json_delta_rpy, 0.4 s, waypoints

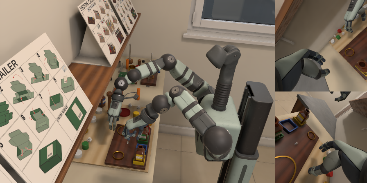R 538 41 116, 5 -2 -100, 14 99 -1, 64, tips 12 1 105, 20 77 105, 5 77 106, -8 34 55. L 419 265 230, -1 0 -100, -100 -9 1, 22, tips 13 -22 104, 20 -57 105, 5 -56 106, -9 -34 55. Base. Camera 321 1165 977, 9 -86 -51, -99 -14 6

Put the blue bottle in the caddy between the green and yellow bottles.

{"right": {"position": {"x": 96.5, "y": -116.3, "z": -6.6}, "rotation": {"roll": -0.1, "pitch": -2.2, "yaw": -5.4}, "thumb": {"thumb_x": 0.0, "thumb_y": -0.1, "thumb_z": 0.0}, "index": {"index_x": 0.0, "index_y": 0.2, "index_z": 0.0}, "middle": {"middle_x": 0.0, "middle_y": 0.2, "middle_z": 0.0}, "ring": {"ring_x": 0.0, "ring_y": -0.4, "ring_z": -0.4}}, "left": {"position": {"x": 0.0, "y": -0.1, "z": 0.0}, "thumb": {"thumb_x": 0.0, "thumb_y": -0.1, "thumb_z": 0.0}, "index": {"index_x": -0.1, "index_y": -0.8, "index_z": -0.2}, "middle": {"middle_x": 0.0, "middle_y": 0.1, "middle_z": 0.0}, "ring": {"ring_x": 0.0, "ring_y": 0.1, "ring_z": -0.8}}, "base": {"forward": 0.1, "left": -0.1, "turn_left": 0.0}}
